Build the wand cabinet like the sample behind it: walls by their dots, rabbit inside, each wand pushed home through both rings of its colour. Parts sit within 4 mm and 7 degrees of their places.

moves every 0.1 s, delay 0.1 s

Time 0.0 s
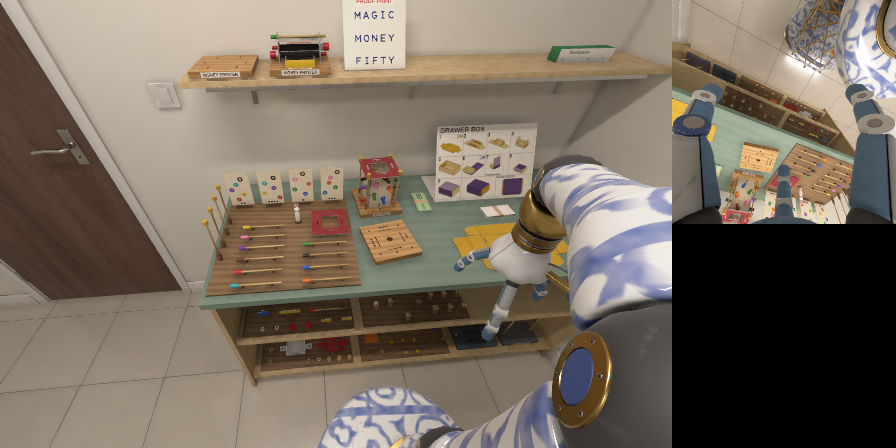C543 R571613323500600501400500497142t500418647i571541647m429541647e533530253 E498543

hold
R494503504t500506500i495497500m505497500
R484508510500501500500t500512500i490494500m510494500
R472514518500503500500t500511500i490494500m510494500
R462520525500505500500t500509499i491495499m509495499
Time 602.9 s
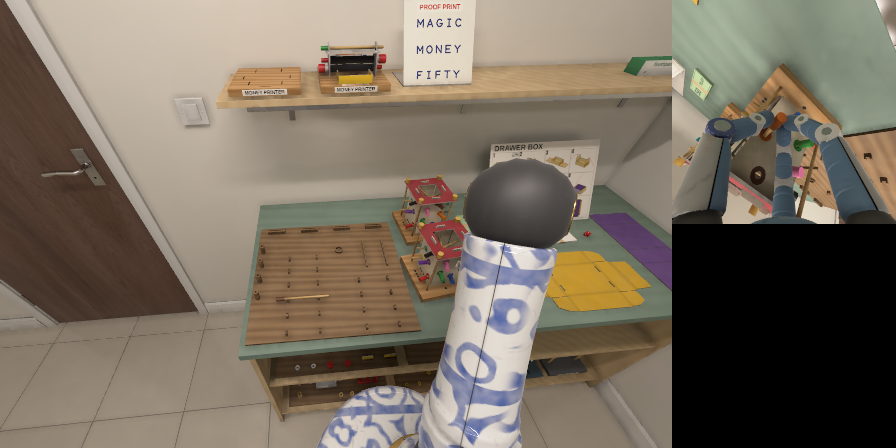C544 R589659368506588546410525464009t500478646i508504647m494503646e543544303 E498543

Rt500498499i502501499m498501499
Rt500495500i505503500m495503500
Ri509506501m490506501
Rt500498501m490506501
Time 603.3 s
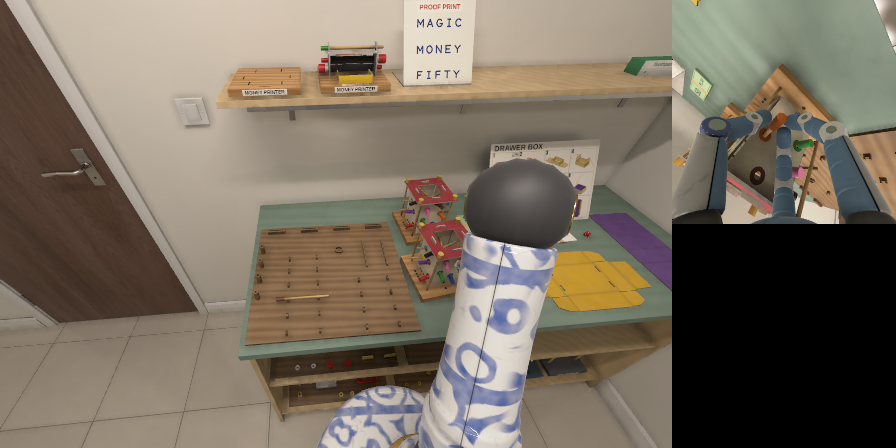C544 R589659368506588546410525464019t500474646i512507646m489506646e543544303 E498543

Rt500501501
R501500499501499500500t500503500i503502500
R504501491505498502500t500504500
R508503483509496504500t500504500
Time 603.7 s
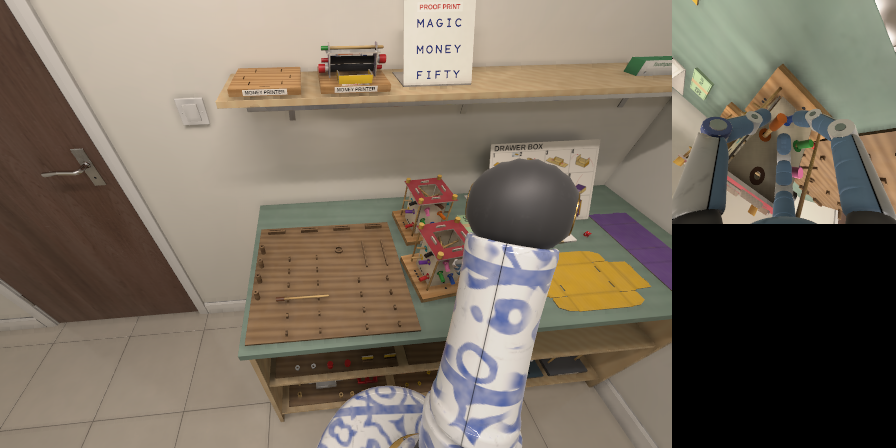C544 R590660367505587549410525464028t500476646i518510647m482510647e546544302 E498543

R511503479512496506500t500503500
R512503482513496506500
R515503490512496505500
R516503498510496503500
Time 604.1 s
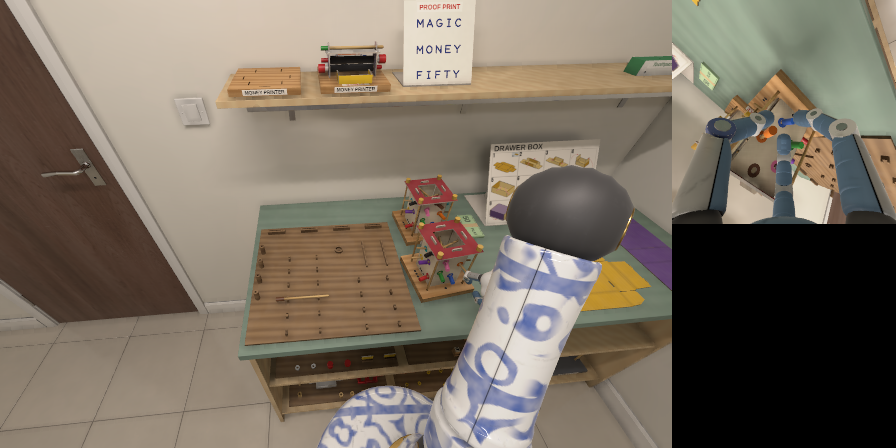C543 R595661360495577563411525463026t500479646i518511647m482510647e556545301 E498543

R512503504508497502500
R506502507505498502500
R501501508
R498500509
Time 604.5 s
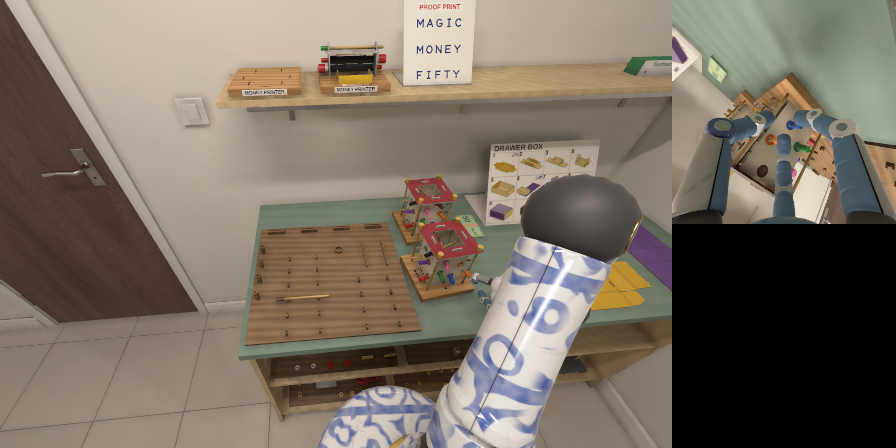C544 R598662363491572569411525462026t500479646i518511647m483510646e561549304 E498543

R496500508
R497500507
R497500506m496501501
R497500506m495501502
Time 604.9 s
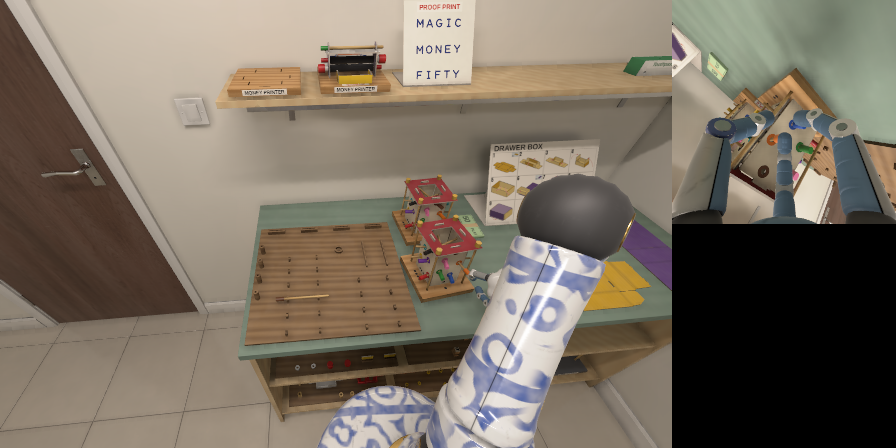C543 R597662366491572569411525462024t500479646i518511647m485510645e560549305 E498543

R497500507
R497500507m494502503
R497500507m493502502
R497500507m493502502
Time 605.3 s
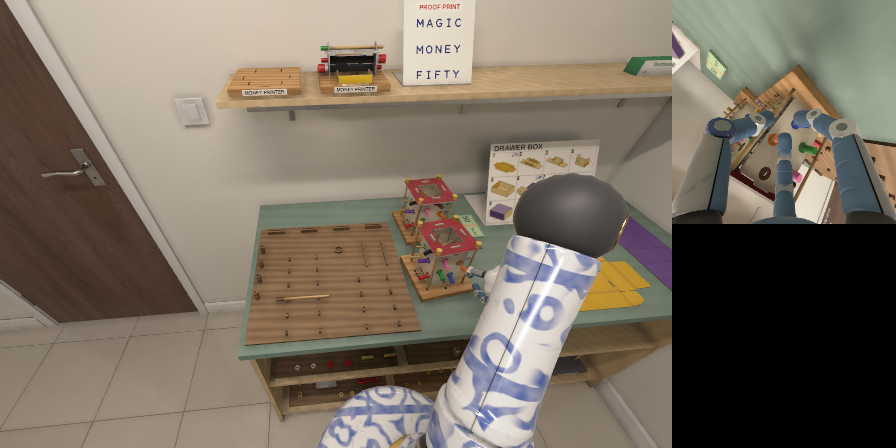C543 R596662368491572569411525462025t500479646i518511647m484510646e560550306 E498543

Rm493502502
hold
Rm494501502
hold
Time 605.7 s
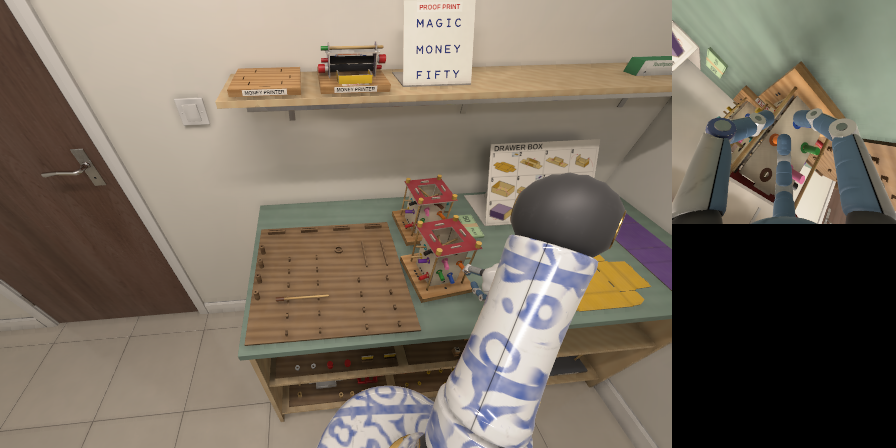C543 R595662369491572569411525462027t500479646i518511647m481511647e559550306 E498543

R500500500t500497500i503502500m492503502
R503500494t500495500i504502500m490504501
R504499487500497499500i504502500m490505501
R497496484499488497500
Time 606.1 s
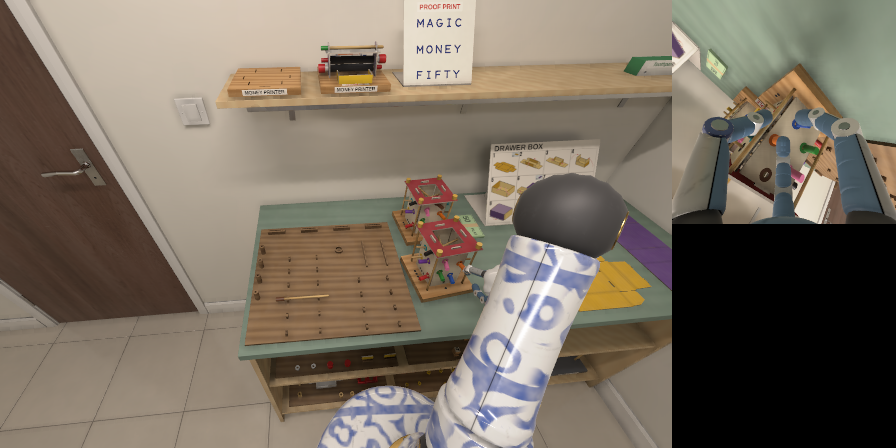C544 R596662366490572569412526460038t500474646i521512647m473514648e560549305 E498543

R488493485497478495500m502500499
R476490486496471494500m505498499
R466487485496466493500
R460486486497465492500m503499499
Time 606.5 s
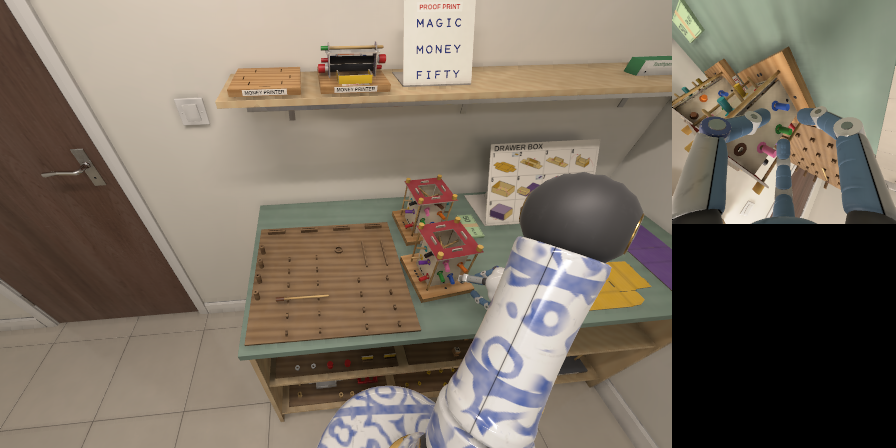C544 R586658360472577558437531429038t500474646i523513647m475513647e558546301 E498543

R457485488498465492500
R457486491498465492500m501500500
R457488493498464492500
R456489495499463492500
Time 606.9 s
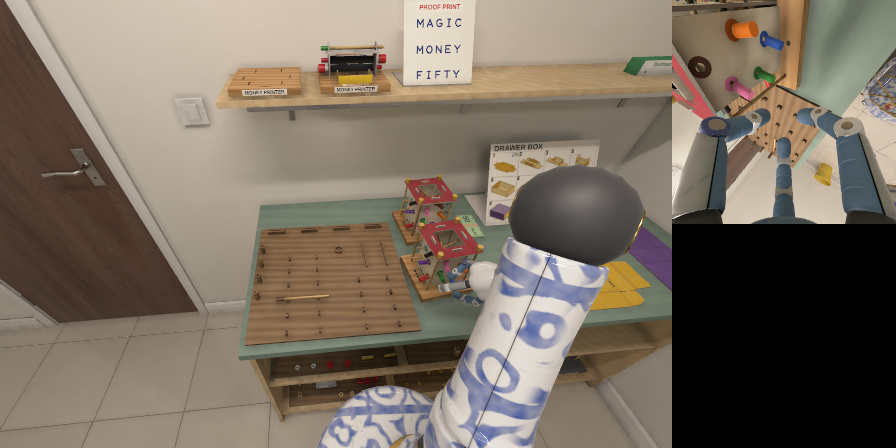C543 R568652355457583536485534407037t500474646i523513647m477513647e550541297 E498543

R457490497499463492500
R457492498499463492500
R457495500500462492500
R457497502501462492500
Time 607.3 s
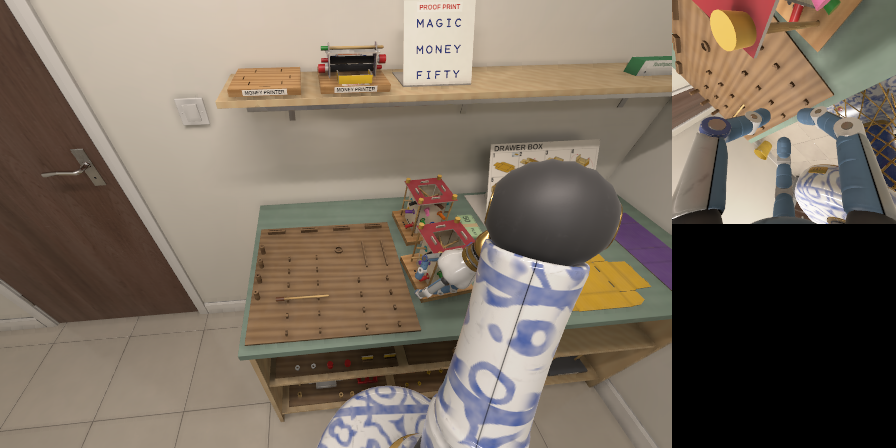C544 R549649353455589511541531414037t500474646i523513647m477513647e543540296 E498543

R457499504501462492500
R457502505501463493500
R457505505502463493500
R458506506502464492500
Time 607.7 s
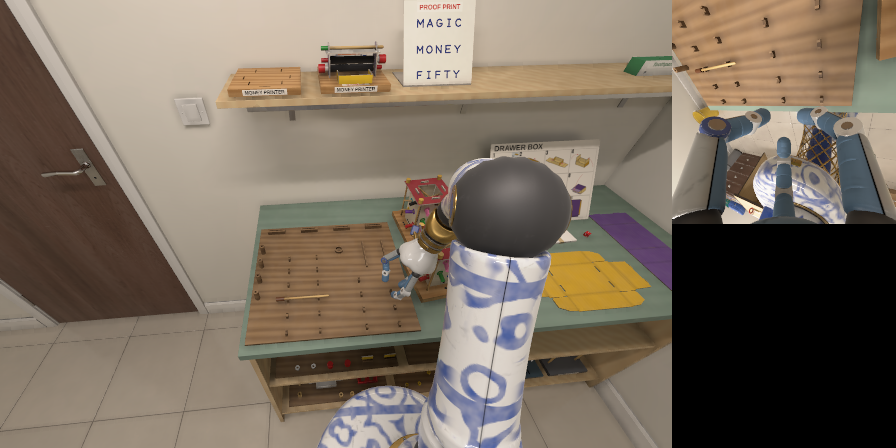C544 R530650354466594490584525451037t500474646i523513647m477513647e534541299 E498543

R458506507503464492500
R457508507503464493500
R457509507503464493500
R458509507504465493500
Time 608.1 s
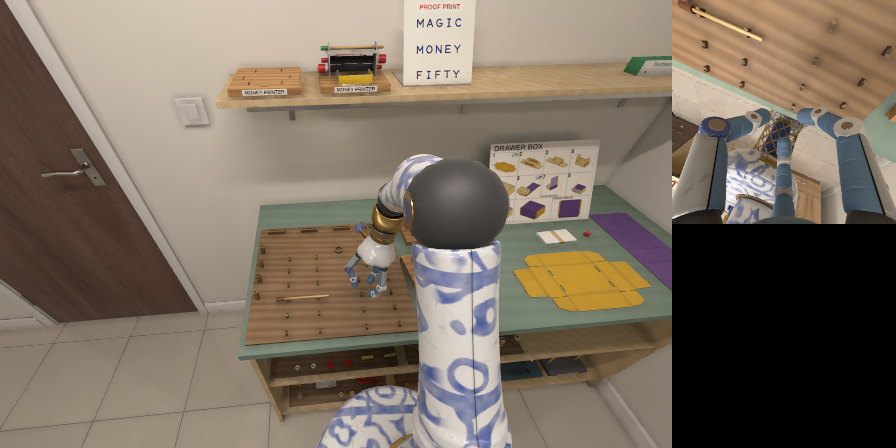C544 R512653357486597480599515503037t500474646i523513647m477513647e524545304 E498543

R457509507504464493500
R456509507504465492500
R456510507505466492500
R456510506505466493500
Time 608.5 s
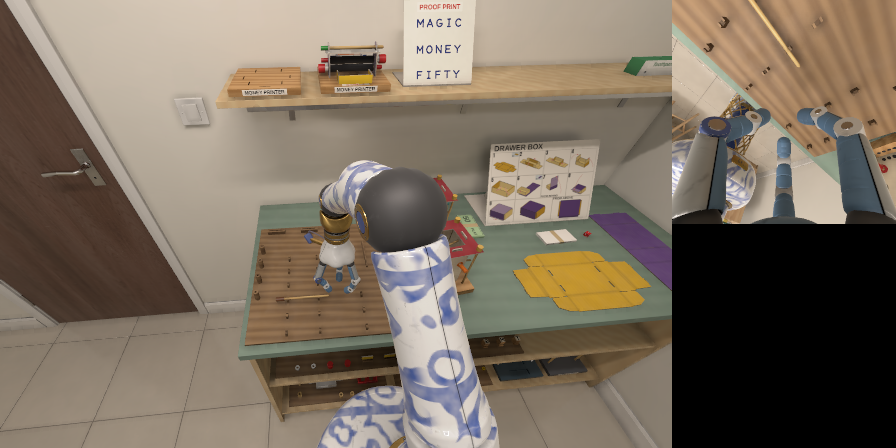C544 R494658360508599485584502554037t500474646i523513647m477513647e511550306 E498543

R457510506505467493500
R455511506506467493500
R454511506506468493500
R456511505506469493500
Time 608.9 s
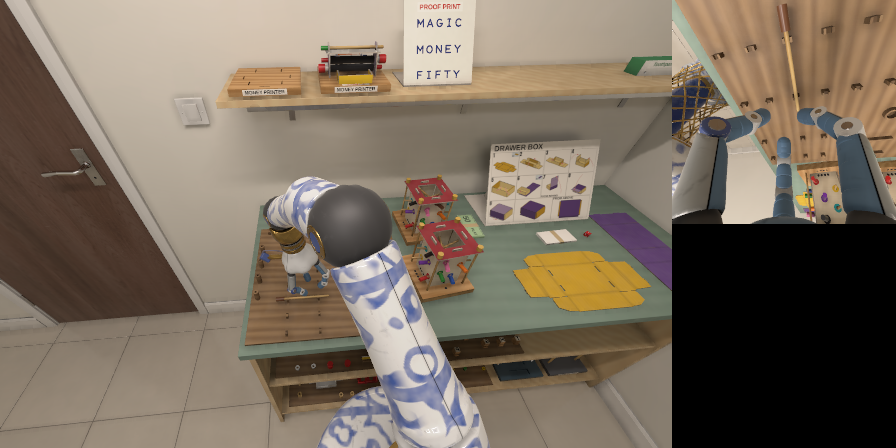C543 R475662363523597500548489587037t500474646i523513647m477513647e498556307 E498543

R456512506507469493500
R459514505508469493500
R465515504507471493500
R478516503506478495500
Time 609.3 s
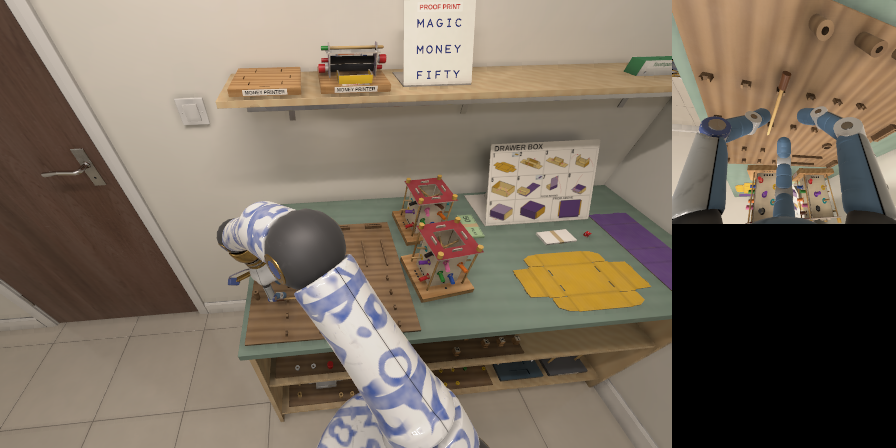C543 R458668366529593521503477597037t500474646i523513647m477513647e486563304 E498543

R492516501504487498500
R499509500
R500503500500499500500
R500500500
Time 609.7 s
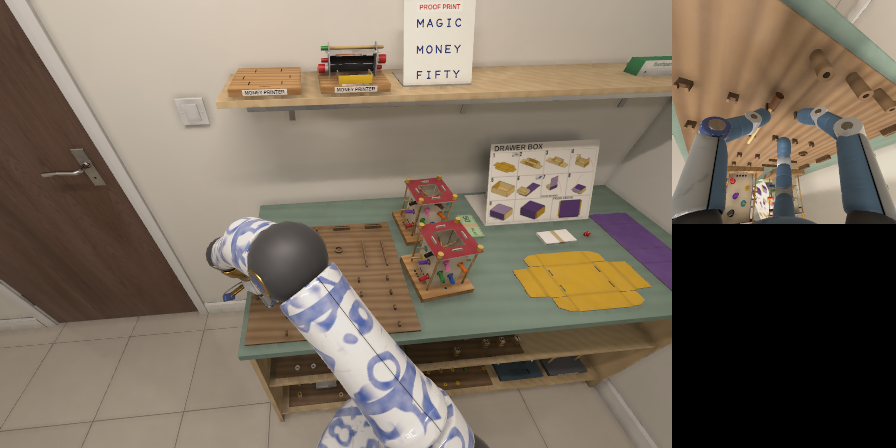C544 R455672366528592527491474596037t500474646i523513647m477513647e483565303 E498543

hold
R500501500
R500511500
R500521500
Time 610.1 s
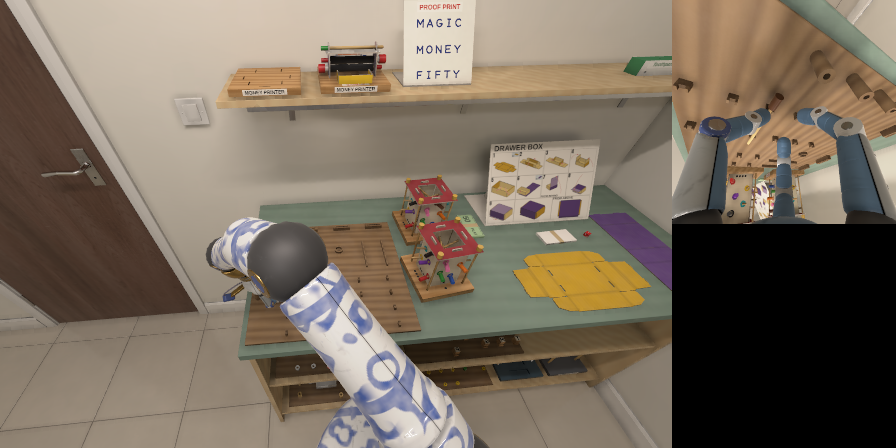C543 R455674366528592527492474596037t500474646i523513647m477513647e482567303 E498543

R500520500
R500513500
R501506500
R501502500
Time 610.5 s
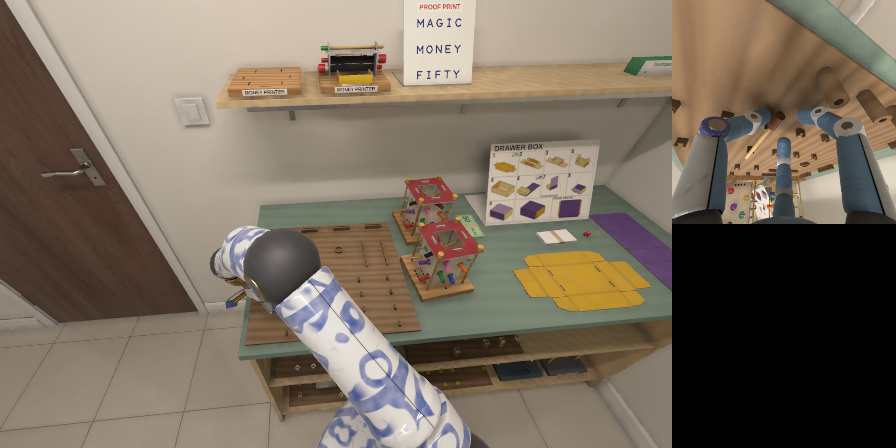C543 R455680366528592527491474596036t500474646i523513647m477513647e481570305 E498543

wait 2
Rt500504501i496498500m505497500
hold
Rt500504500i496498500m505497500
Rt500505500i495497500m505497500
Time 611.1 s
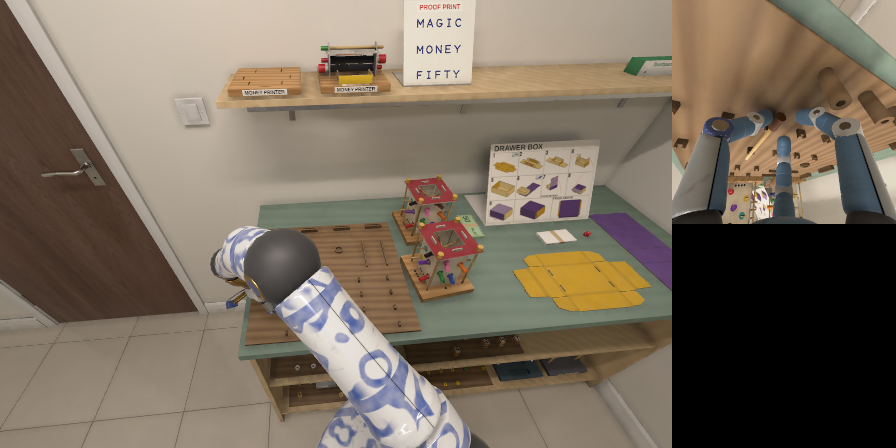C543 R455681366528592527492474596029t500478647i520511647m481511647e481570305 E498543

Rt500501500m505497500
Rt500499500i495497500m505497500
Ri495497500m505497500
Rt500499500i495497500m505497500
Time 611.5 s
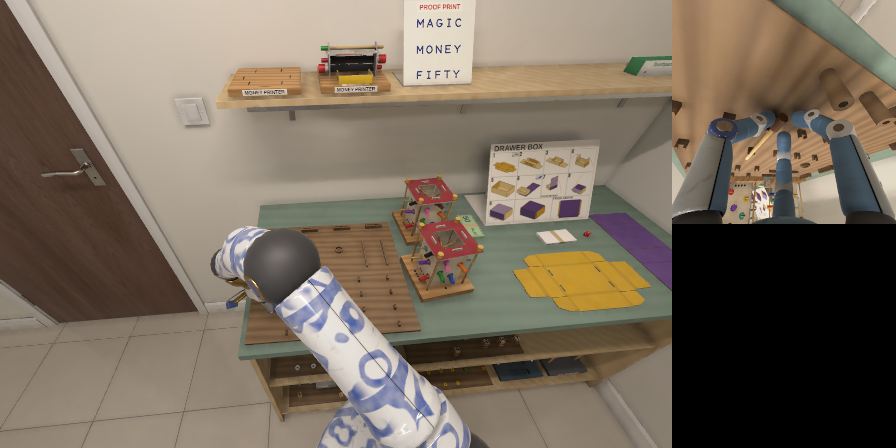C544 R455681366528592527492474596020t500479647i515509647m486508647e481570305 E498543

Ri495497500m505497500
Ri495497500m505497500
Ri495497499m505497499
Ri495497499m506497499
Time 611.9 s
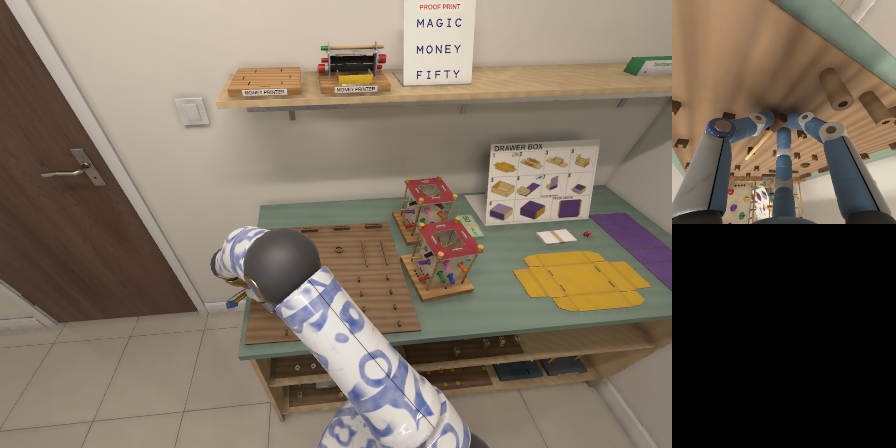C544 R455681366528592527492474596012t500479647i509505647m492505647e481570305 E498543

Rt500501500i498499499m502499499
hold
hold
hold
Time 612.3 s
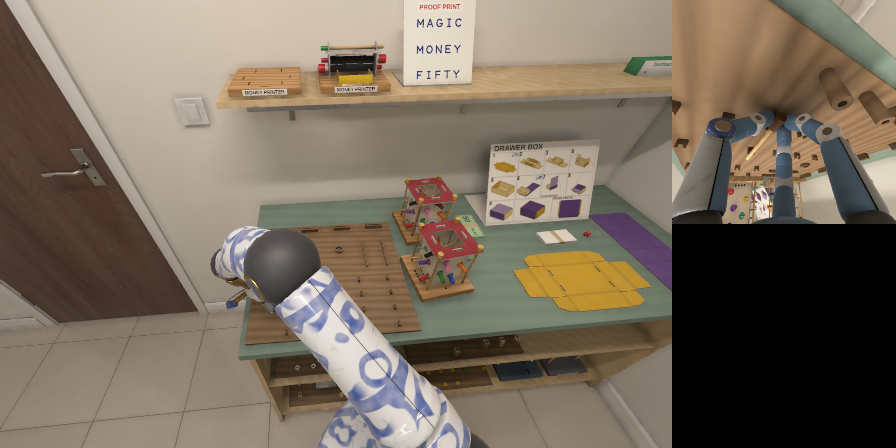C544 R455681366528592527492474596010t500479647i508505647m493504647e481570305 E498543

Rt500504498i495497497m506496497
Rt500509496i489494493m511493493
R500499500t500513494i484491489m516491489
R500498500
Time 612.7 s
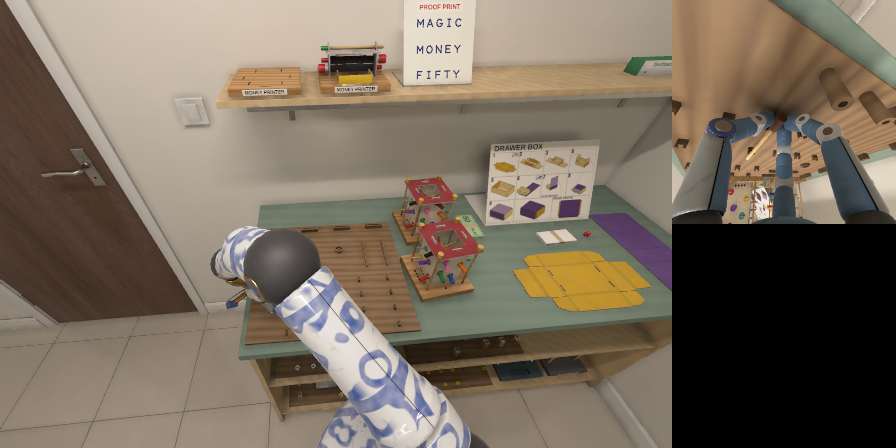C544 R455681366528592527492474596007t500480646i507504646m495503646e481570305 E498543

R500491500t500512495i485491490m515491489
R500484500
R500482499
R500483500
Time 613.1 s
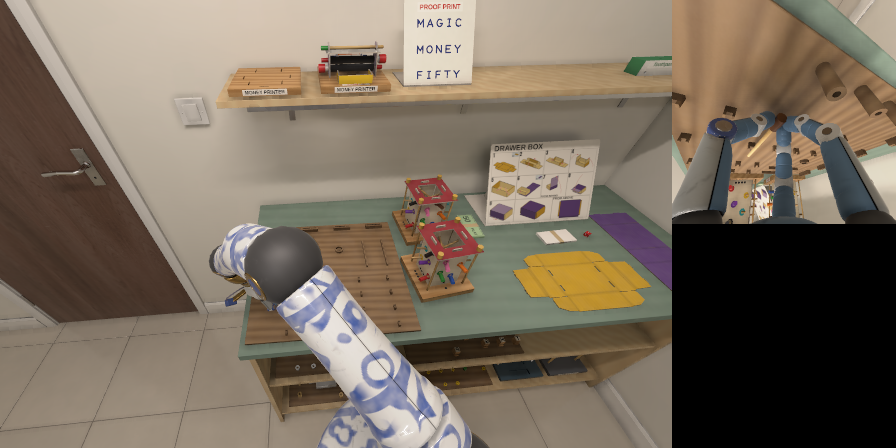C544 R455676366528592527492474596006t500480646i506503645m495503646e482567303 E498543

R500490500
R500496500
hold
hold
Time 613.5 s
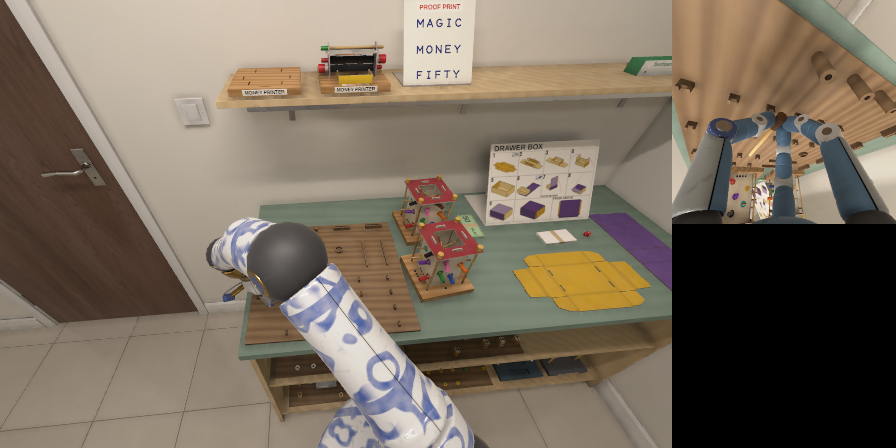C544 R455672366528592527492474596005t500481646i506503645m495502645e483565303 E498543

hold
B499496500
B497489500
B494481500
B492473500
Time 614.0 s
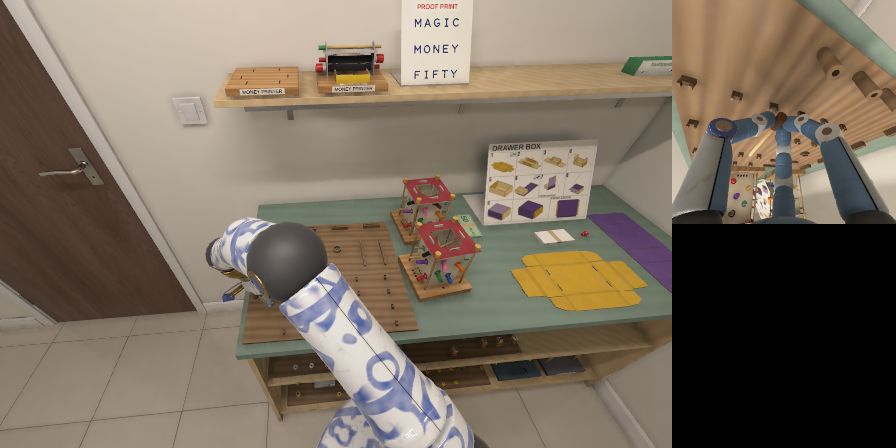C544 R455673366528592527492474596005t500481646i506503645m495502645e483566303 E498543

B491466500
B489460500
B487455500
B486451500
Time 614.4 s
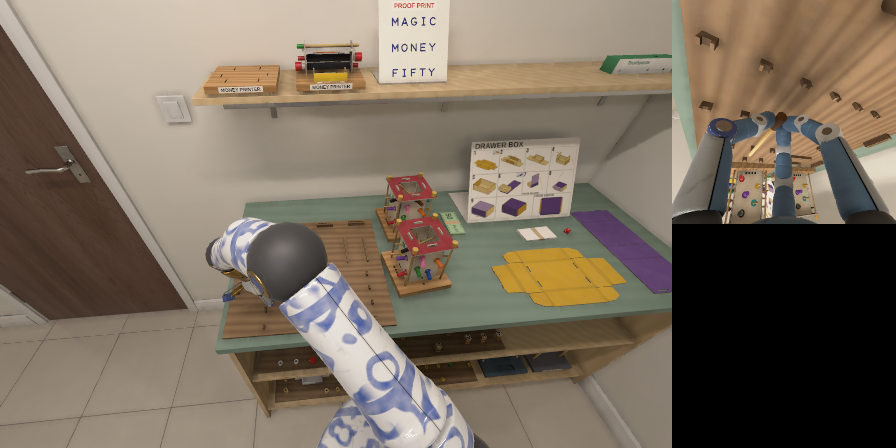C544 R455673366528592527492474596005t500481646i506503645m495502645e483566303 E498543

B485447500
B484445500
B484444500
B484444500
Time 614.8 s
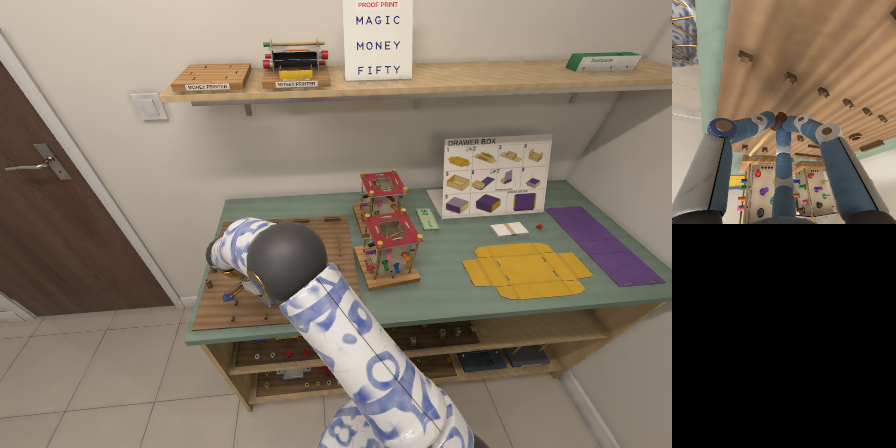C543 R455673366528592527492474596005t500481646i506503645m495502645e483566303 E498543

B484445500
B485448500
B486451500
B487456500
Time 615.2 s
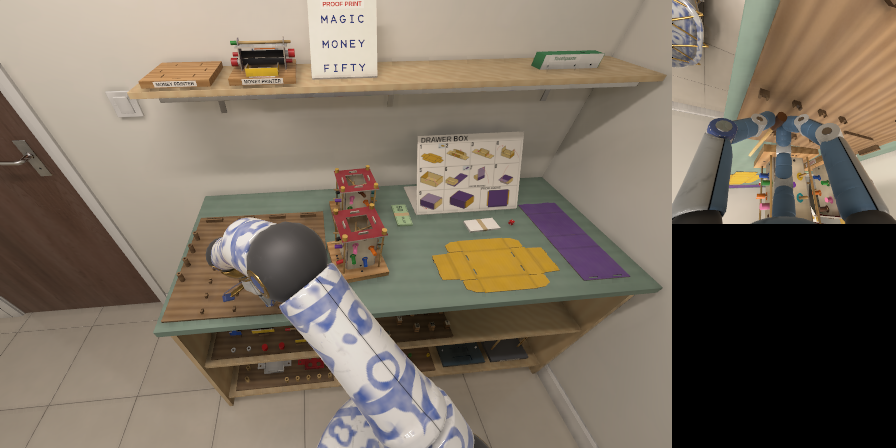C543 R455672366528592527492474596005t500481646i506503645m495502645e483566303 E498543

B489461500
B491468500
B493475500
B494482500
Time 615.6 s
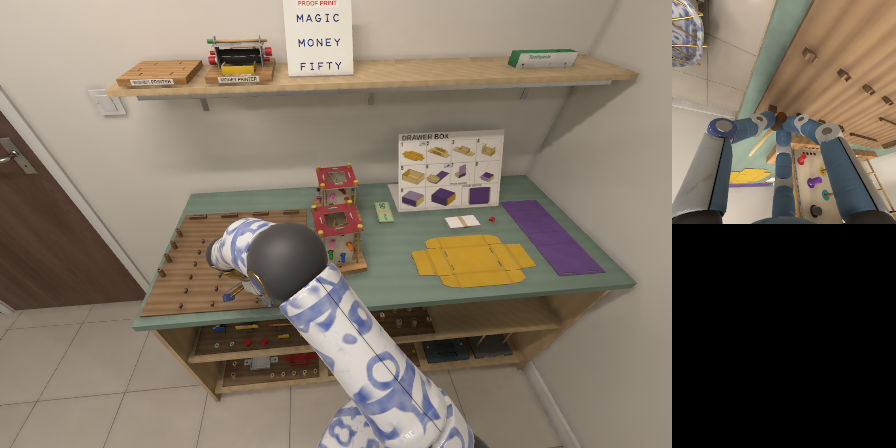C544 R455673366528592527492474596005t500481646i506503645m495502645e483566303 E498543

B497490500
hold
hold
hold
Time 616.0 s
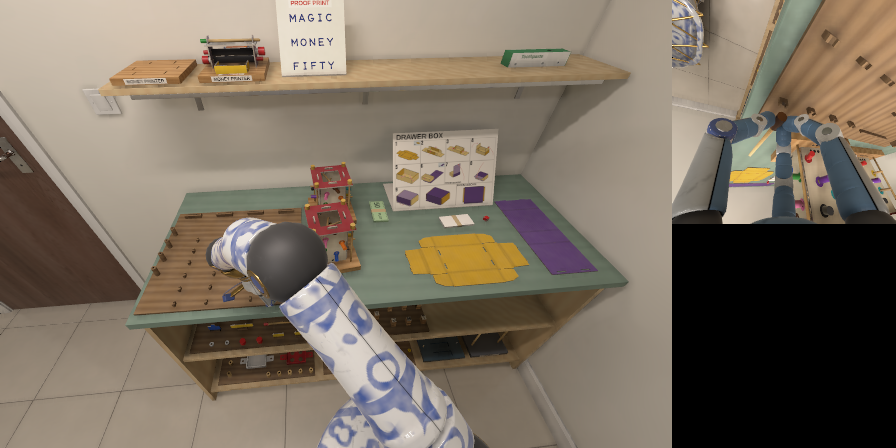C544 R455673366528592527492474596005t500481646i506503645m495502645e483566303 E498543

hold
hold
hold
R509496498500493497500
R520493495499486494500
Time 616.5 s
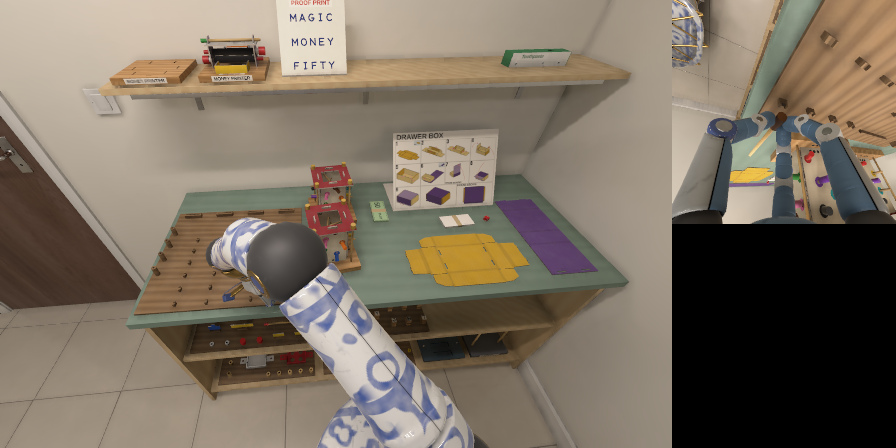C544 R455672366528592528490474596005t500481646i506503645m495502645e484564302 E498543

R530490492498477489500
R535489491497470485500
R537490490496467481500
R538491490496466479500
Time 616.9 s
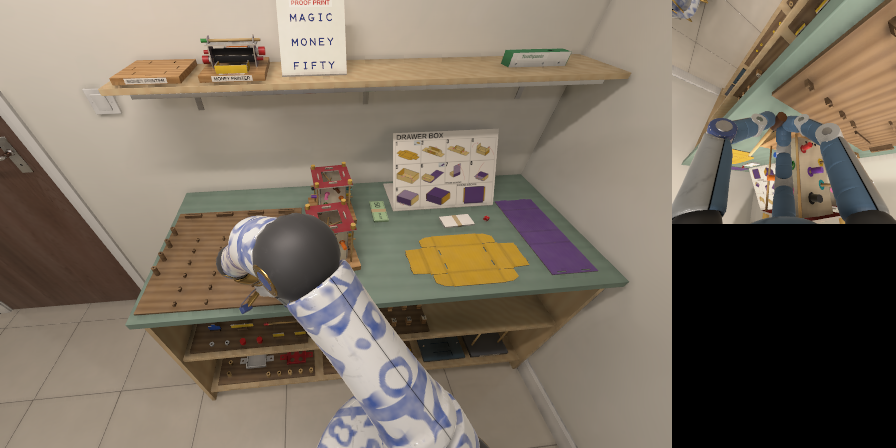C544 R469668363532587536452482586005t500481646i506503645m495502645e489556297 E498543

R537491491495467478500
R537491490494467477500
R537491492494468476500
R537490493493469475500
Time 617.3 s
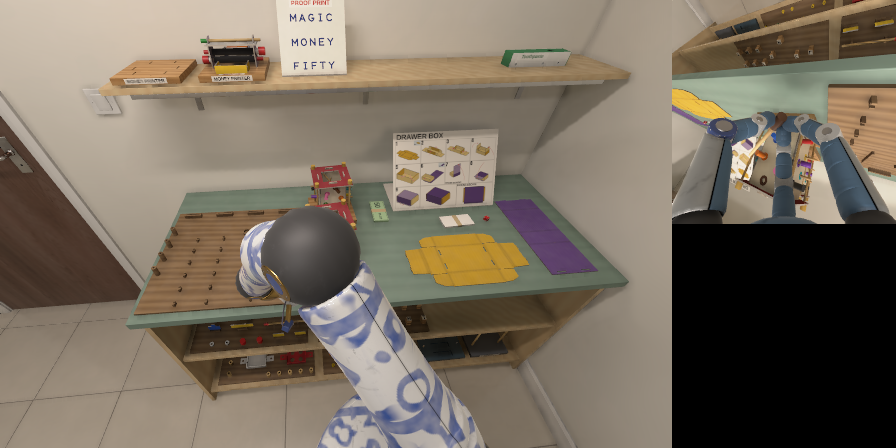C544 R485664359538579548415510552005t500481646i506503645m495502645e493549291 E498543

R537488495493471473500
R537487496493473473500
R538485497493474473500
R539483497492475473500
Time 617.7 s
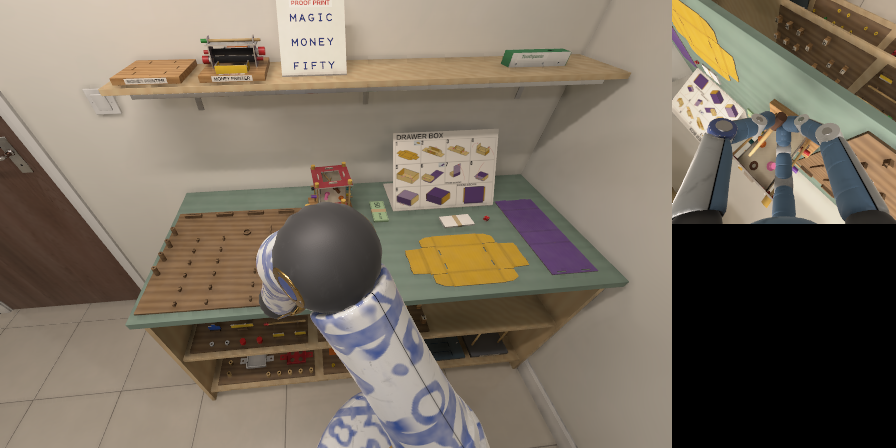C544 R501659357543568559413548509005t500481646i506503645m495502645e498545287 E498543

R537482497492477472500
R533483497493479473500
R520488502495485480500
R508493507496490486500
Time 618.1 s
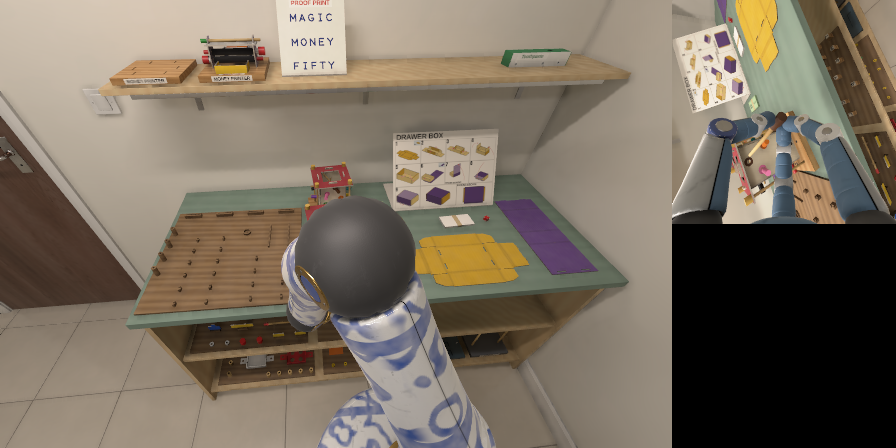C544 R516651357547558567440576476005t500481646i506503645m495502645e503541285 E498543

R501497506
R500499502500499498500
hold
hold
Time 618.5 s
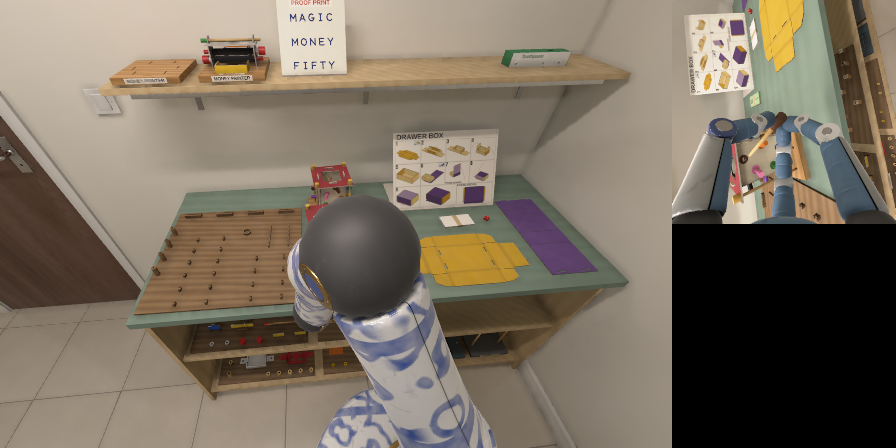C543 R517650359547555569449581471005t500481646i506503645m495502645e502542285 E498543

R497500506
R493499512501501500500
R492499514
R492500514501501501500
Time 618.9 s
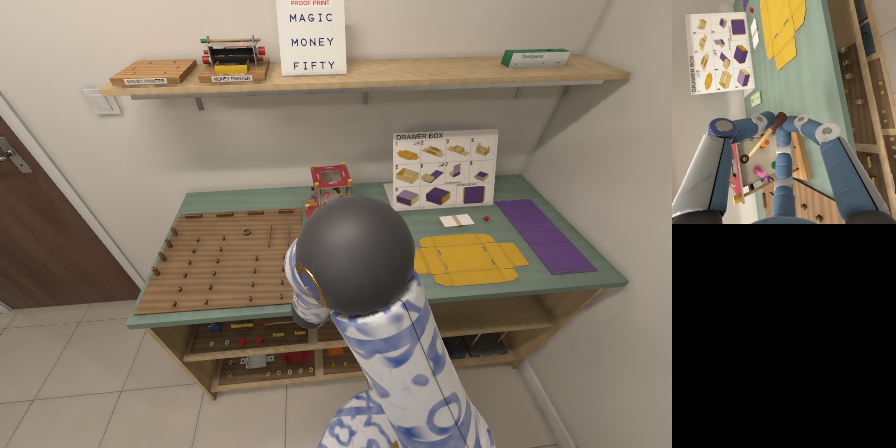C544 R515650362548555569448581472005t500481646i506503645m495502645e501543287 E498543

R494500511
R495500509
R496499507
R497499506
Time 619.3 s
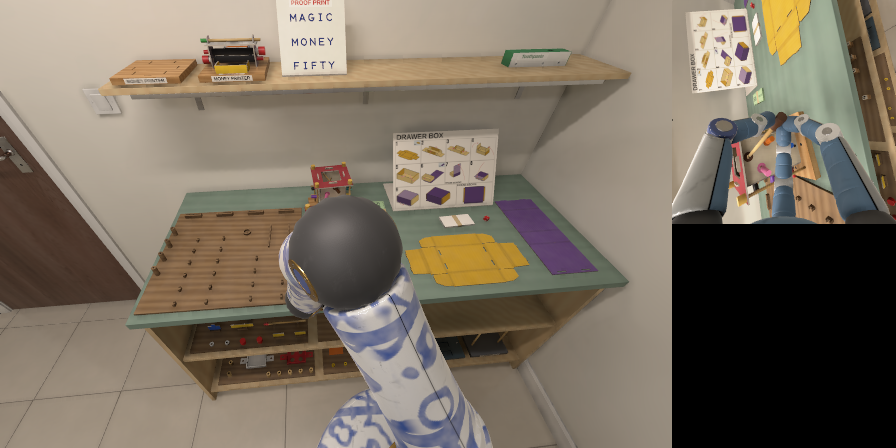C543 R513650366548554569448581473005t500481646i506503645m495502645e499544289 E498543

R498500505
R498500505
R498500506
R498500506
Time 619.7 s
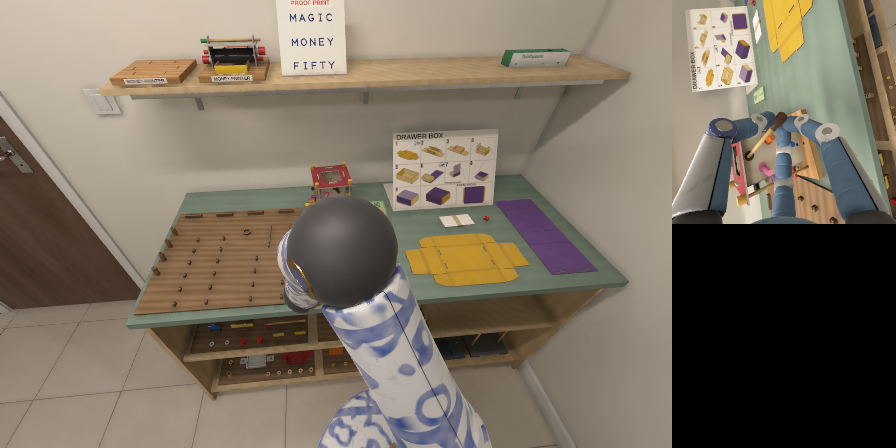C543 R512650369548554569447581473005t500481646i506503645m495502645e499545290 E498543

R497500506
R497500506
R498500504
hold
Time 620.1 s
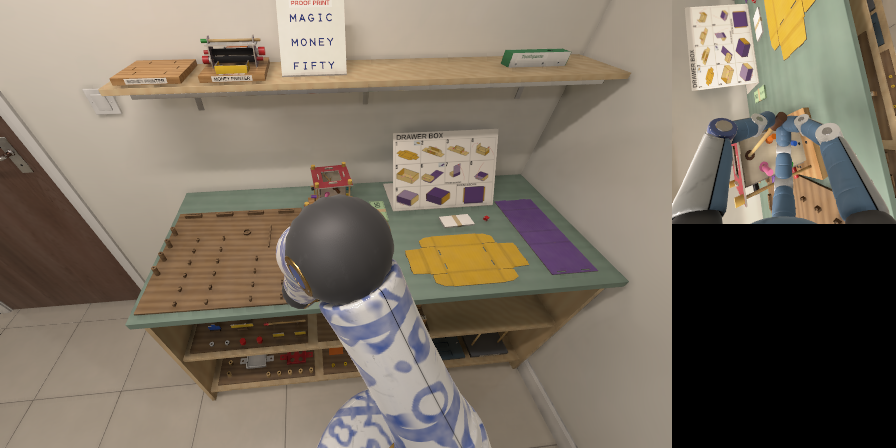C543 R511650371548554569447581473005t500481646i506503645m495502645e498546291 E498543

hold
R498499503
R497499505499500500500
R497500505
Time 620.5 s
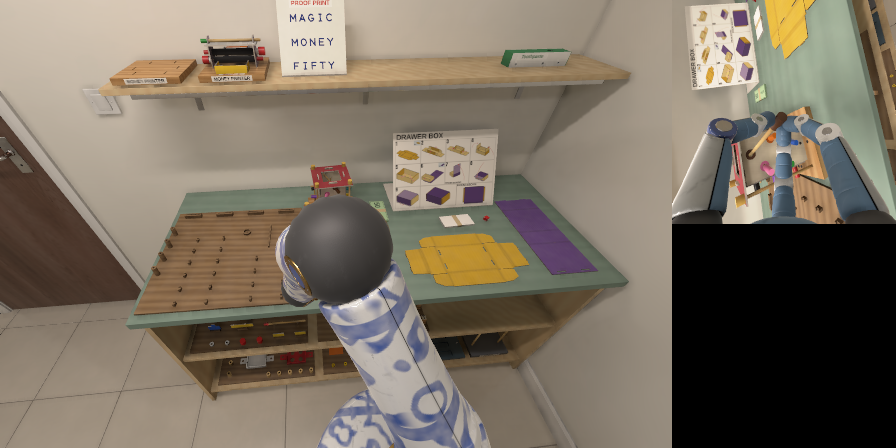C543 R510650372548555568447580472005t500481646i506503645m495502645e498546291 E498543

R497500506499500499500
R496500506
R496499506
R496499506499500500500
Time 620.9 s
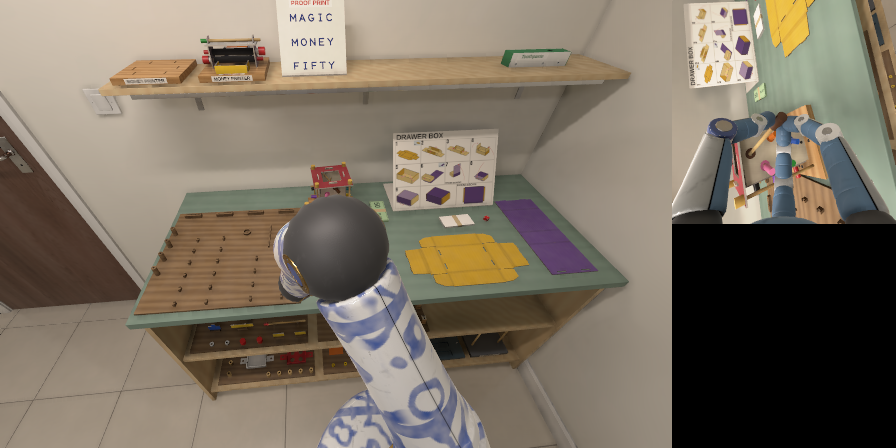C543 R509650374549555568448581472005t500481646i506503645m495502645e498547292 E498543

R497500506
R497500507
R496500507
R496500506
